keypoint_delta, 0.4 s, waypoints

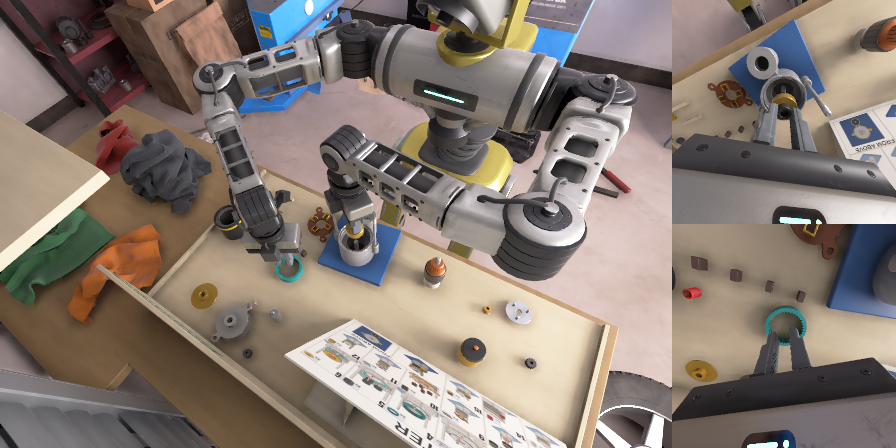R -195 680 355, 0 100 0, 100 0 -5, 16. L -28 591 387, 1 100 -1, 36 -1 -93, 19. Base. Camera 1586, -9 83 54, 99 11 0

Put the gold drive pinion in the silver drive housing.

R500500500 L500519500496501511503501491 B500500500
